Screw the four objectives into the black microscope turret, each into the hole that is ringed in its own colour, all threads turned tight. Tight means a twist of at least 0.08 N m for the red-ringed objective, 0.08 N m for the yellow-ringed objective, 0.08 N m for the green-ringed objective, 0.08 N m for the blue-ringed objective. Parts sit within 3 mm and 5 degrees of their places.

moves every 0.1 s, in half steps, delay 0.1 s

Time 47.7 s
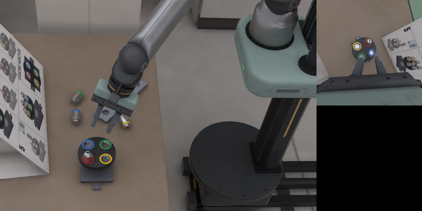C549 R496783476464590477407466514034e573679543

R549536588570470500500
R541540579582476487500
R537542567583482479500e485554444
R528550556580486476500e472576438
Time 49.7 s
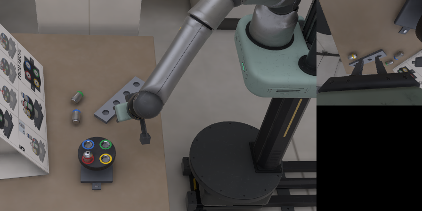C549 R510802502480583552406498467042e570698525

R513500517479564501500
R515500520479578501500
R517500520484586499500
R517502520489584496500e468504532
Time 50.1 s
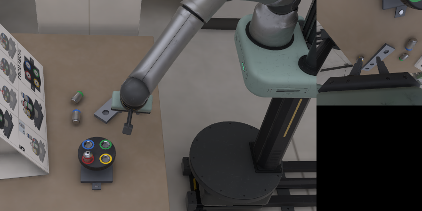C549 R513802505504590543402496518042e565697530

R513500519496574494500e476508522
R510500514500554494500e491508503
R506500506501534496500e501508492
R503500503501516498500e503504492
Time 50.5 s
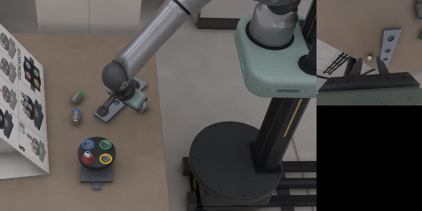C549 R516802509526591533422500562042e562699532

hold
hold
hold
R504500508500502500500
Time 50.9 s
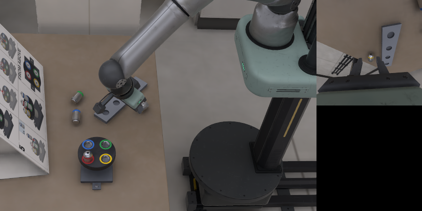C549 R516802509528591532425500566042e562699532

R511500516500506500500e513486500
R520500530500510500500e522478497
R529500535500512500500e524472497
R524498531500510500500e521476499
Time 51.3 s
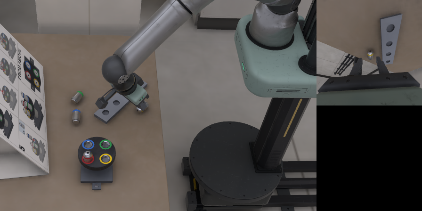C549 R520802515530591530429500571042e566694532

R514498521500506500500e515486499
R507502511e507494498
hold
R500500500
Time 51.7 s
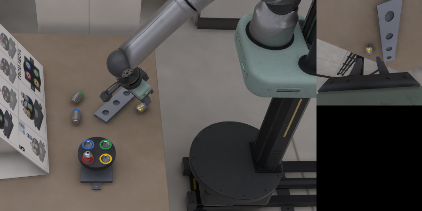C549 R522802518531591529431500573042e568692531

hold
hold
R501512503
R501526503e502514486
R503542503500498500500e502526475
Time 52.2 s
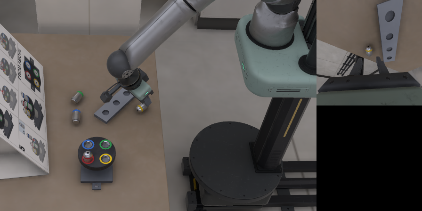C549 R522805518531591529431500573042e568694530

R503552503e497530478
R501544503
R499530502
R500516500
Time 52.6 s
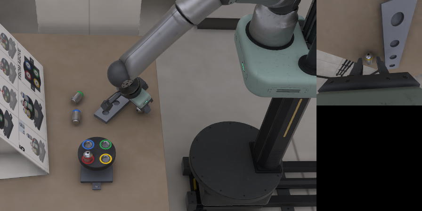C549 R523814519531590530431500572042e567700527

hold
hold
hold
R500500500500498500472
hold
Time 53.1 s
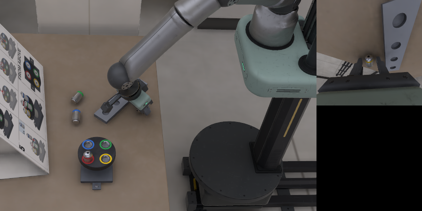C549 R523814518530591530430500572040e566700526

hold
hold
R500492500
R500478500
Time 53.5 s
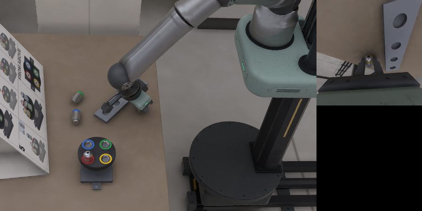C549 R523814518530591530430500571023e567700526

R500460500489484501500
R499444497476458503500
R497442491467438504500
R494454479463426505500
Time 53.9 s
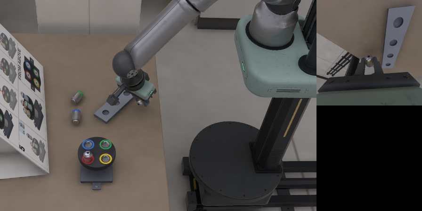C549 R522803517521595522413508548023e571688533

R492464468463420509500
R489468463468416515500
R488470458471414518500
R488474458474414521500
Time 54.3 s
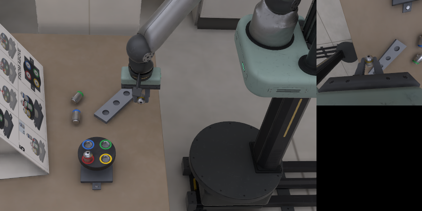C549 R520796509502600505401503484023e575677543

R487474458479414525500
R487474456484414529500
R487476456490416530500
R487478456497416535500e506486521
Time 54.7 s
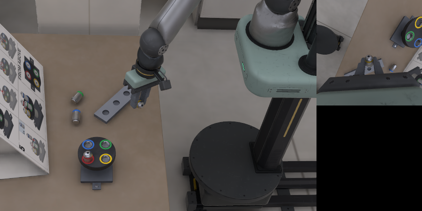C549 R517791500484598488433480429023e577672550

R487480456505416537500
R489482456513418538500
R490484455519422538500
R487486456527424540500
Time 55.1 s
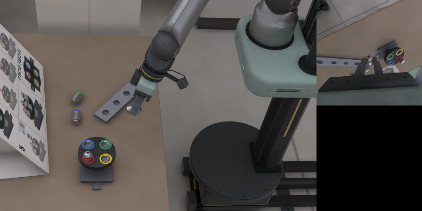C549 R515787490467592480495477403023e580670549

R487488458535426541500
R489488456542428539500
R488490458548432535500
R488494460555436533500
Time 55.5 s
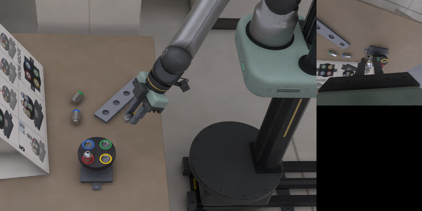C549 R512784481451586484551513415023e586673538

R488496460560438530500
R490498461563440527500
R489498463566444524500
R490500461572448519500
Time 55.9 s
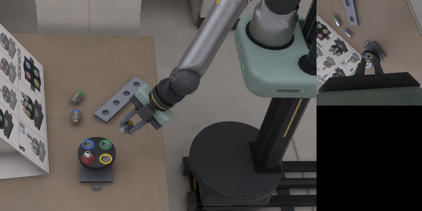C549 R509784472438579498573557463023e588679528

R488500460575450516500
R487502462576452512500
R486502466579454509500
R486504466580456505500
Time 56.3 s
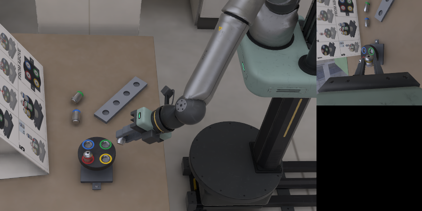C549 R506784464428568517569566529023e586692517

R485506468581458503500
R482508471584460500500
R477510475583466498500
R470514484577470496500
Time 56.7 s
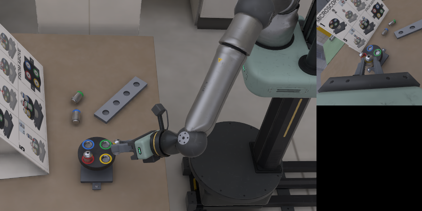C549 R502786457421552533553530579023e585709507

R468518494561478495500
R471518505539486496500
R480512508520492498500
R492504506
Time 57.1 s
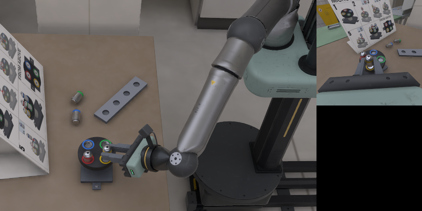C549 R496789457418543539544500590023e583721504

R497500501502500501500
R500500500
hold
hold
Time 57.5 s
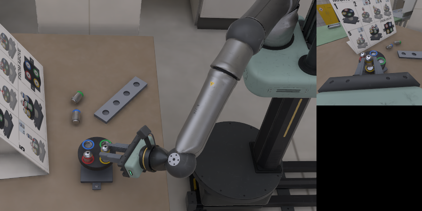C549 R496789458418542540544500590023e583721503

hold
R500506500
R503512499498498499500
R503514499
R500512500
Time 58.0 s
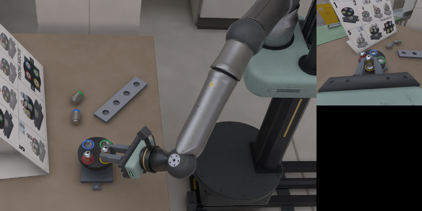C549 R496791457418542539543500590023e583721503

R500514500
R500510500
R500504500
R500504500
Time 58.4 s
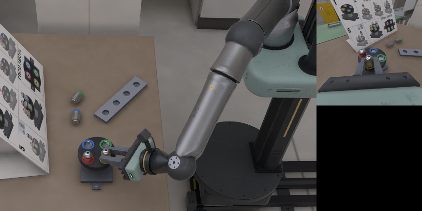C549 R496793457418542539543500590023e583723503

hold
hold
R500500500
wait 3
R500500500500500500510
R500500500500500500509
hold
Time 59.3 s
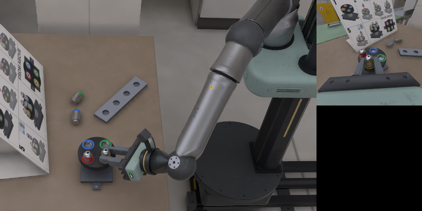C549 R496793457418543539543500590033e583723503

hold
R500500500499498497500
R500502500495492490500
R500502500490482478500
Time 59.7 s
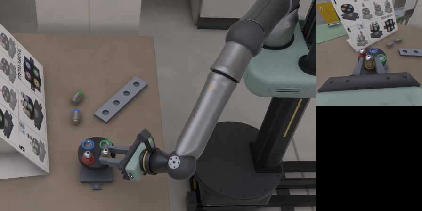C549 R496793457418544537541500591032e582720504

R500502500488468460500
R502500501487458445500
R504498501488452435500
R504498499493448430500
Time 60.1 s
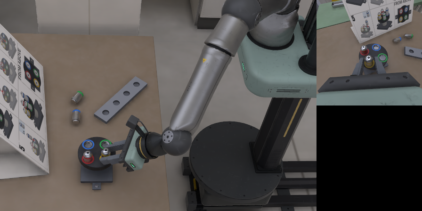C549 R497794457431572513517499599032e572702520

R501496496500446430500
R499494496503448434500
R501496498507454439500
R500498500511458447500
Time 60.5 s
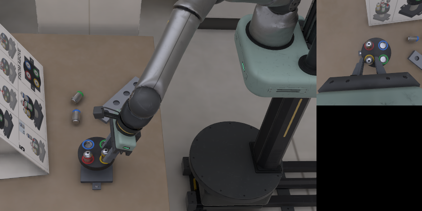C549 R497792457473596495478499597032e555709534

R503502499511468459500
R502504501509480473500
R502502501506490487500
hold
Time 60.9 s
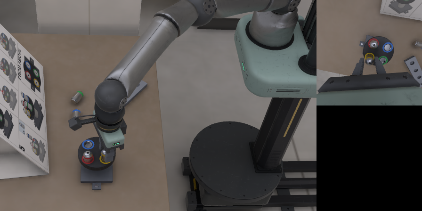C549 R497792457500600499458501591032e553725528

hold
R500500500500526500485
R500500500500554500500
R500500500500580500500
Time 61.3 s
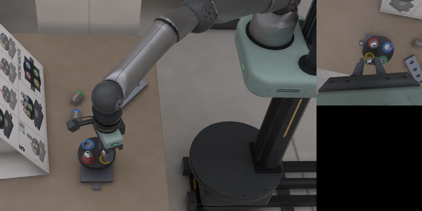C549 R497792457500600500470500595023e553725527

R500500500500598500500
R500500500500606500500
R500500500500608500500
R500500500500608500500
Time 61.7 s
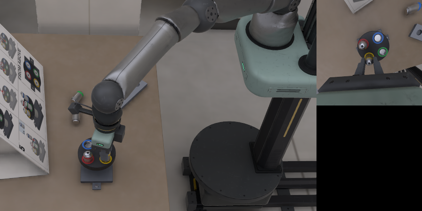C549 R497792457500600500543500590023e554723527

R499500502500608500500
R499500502502608501500
R499500502502608501500
R499500502500608500500
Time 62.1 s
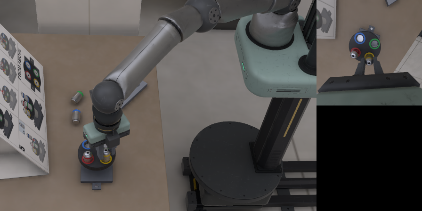C549 R497792457500600500595500530023e556722525

R499500502500608500500
R499500502502608501500e501504496
R499500502500610500500
R499500502500610500500
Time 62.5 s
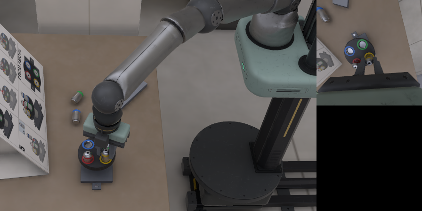C549 R497793457500600500587500450023e557722525

R499500502500608500500
R500500500500608500500
R500500500500608500500
R500500500500608500500
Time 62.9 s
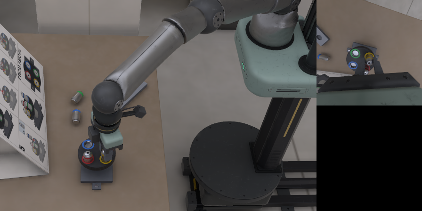C549 R497793457500600500522500402023e558722523

R500500500500608500500
R500500500500608500500
R500502500500608500500
R500502500500608500500
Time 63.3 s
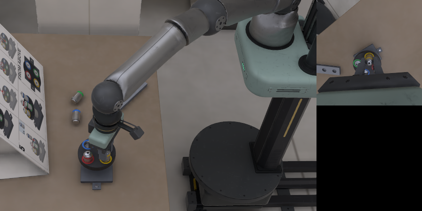C549 R497793457500600500443500418023e559722521

R500502500500608500500
R500502500500608500500
R500502500500608500500
R500502500500608500500
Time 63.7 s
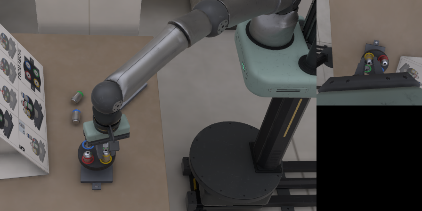C549 R497793457500600500401500487023e561721520

R500502500500600500500
R500502500500562500500
R500502500500522500500
hold
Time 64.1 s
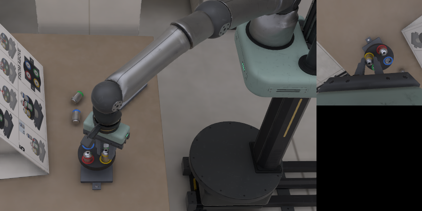C549 R497793457500600500410500544023e562721519

hold
R500502500500472500510
R500500500500442500508
R500500500500414500500
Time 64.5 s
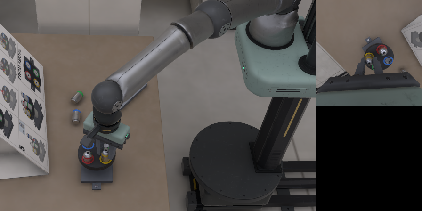C549 R497793457500600500405500531033e561721519

R500500500500394500500
R500500500500384500500
R498500499500382500500
R498500499500384500500
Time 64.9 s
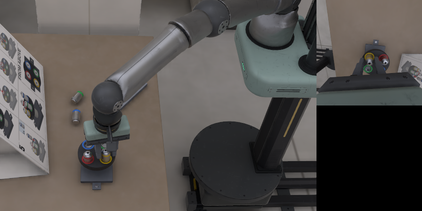C549 R497793457500600500412500453031e560721521

R500500500500384500500
R502498501500382500500
R500498500500382500500
R500500500500384500500
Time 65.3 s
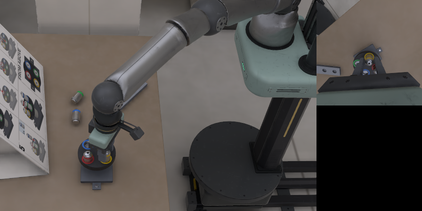C549 R497793457500600500482500402031e559721522

R500502500501384498500
R500500500500384500500e486508510
R500500500500384500500
R500498500500382500500
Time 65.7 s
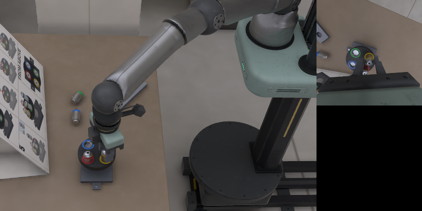C549 R497793457500600500565500424031e557722524

R500500500500382500500
R500500500500384500500
R500500500500384500500
R500500500500382500500
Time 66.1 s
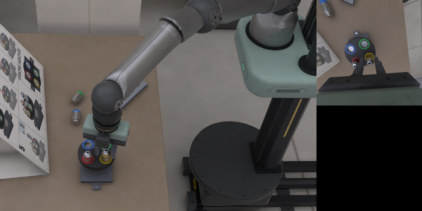C549 R497792457500600500600500503031e555723525

R499500502500384500500
R500500500500384500500
R501500498500382500500
R500500500499382502500
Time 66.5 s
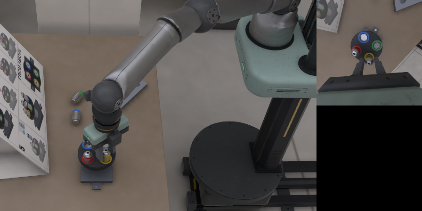C549 R497793457500600500560500580031e554724526

R500500500499384502500
R500498500500384500500
R500500500500392500500
R500500500500432500500
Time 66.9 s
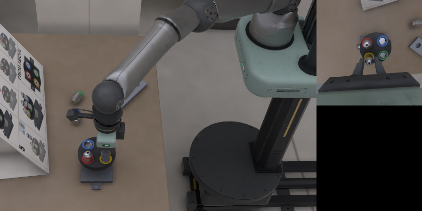C549 R497792457500600500477500597031e553724528

R500500500
hold
hold
R500500500500528500486
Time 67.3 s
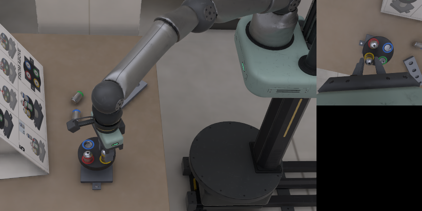C549 R497792457500600500458500591031e553724528

R501500498500558500500
R500500500500586500500
R498500499500606500500
R498500499500614500493
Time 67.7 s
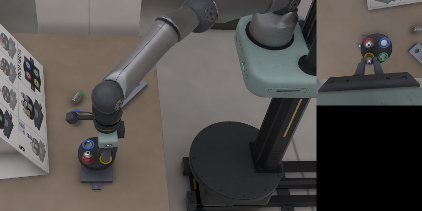C549 R497793457500600500507500600023e554724527

R498500499500618500504e501500498
R498500499500618500500
R498500499500616500500
R498500499500616500500
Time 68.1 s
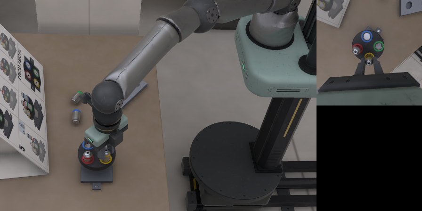C549 R497793457500600500582500557023e555723526

R498500499500616500500
R498500499500618500500
R498500499500618500500
R498500499500616500500
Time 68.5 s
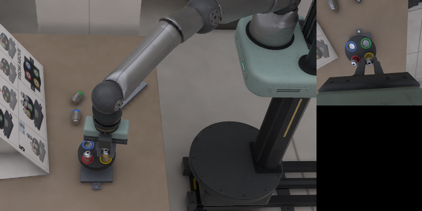C549 R497793457500600500596500472023e556723524

R498500499500616500500
R498500499500618500500
R498500499500618500500
R498500499500616500500
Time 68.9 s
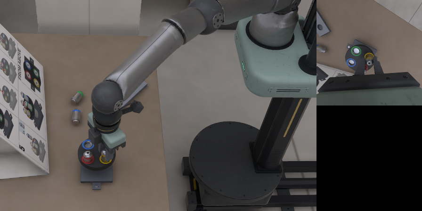C549 R497793457500600500538500408023e558722523

R498500499500616500500
R498500499500618500500
R498500499502618501500
R498500499502616501500
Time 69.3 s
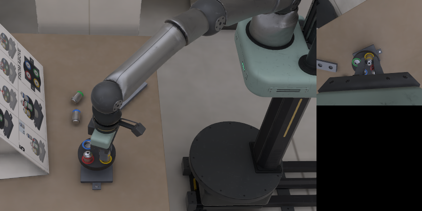C549 R497793457500600500452500412023e559722521

R498500499500616500500
R498500499499616502500
R498500499500618500500
R498500499500618500500
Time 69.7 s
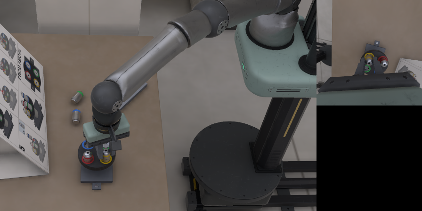C549 R497793457501600500402501482023e561722520

R498500499501608503500
R498500499502566501500
R498500499500524500500
hold
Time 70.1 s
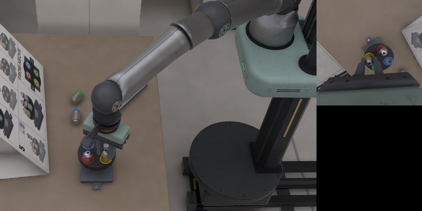C549 R497793457501600500410501544023e562722519

hold
R498500499499472502510e494496506
R498500499499440502508
R498500499500412500500
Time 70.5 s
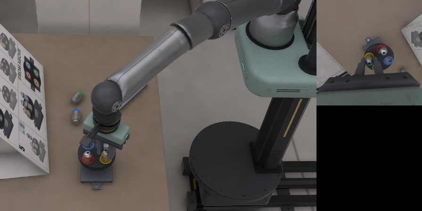C549 R497793457500600500405500531033e561722520

R501500498500394500500
R500502500500386500500
R500500500500382500500
R500500500500382500500
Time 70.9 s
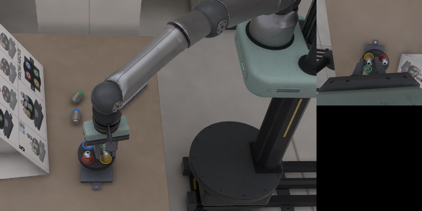C549 R497793457500600500412500453031e560722521

R500500500501384498500
R500500500501384498500
R500502500500384500500
R502500501500384500500
